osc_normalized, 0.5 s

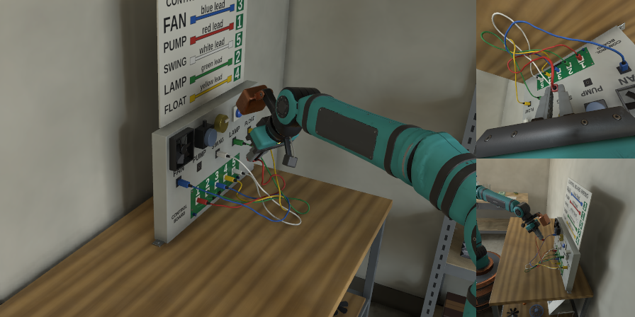R 730 -215 203, 63 -12 -77, 18 98 -1, 12. Base. Camera -67 721 778, 61 -67 -43, -72 -69 4

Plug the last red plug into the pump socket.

[0.232, 0.239, -0.171, 0.017, -0.228, 0.517, 1.00, 0.000, 0.000, 0.000]
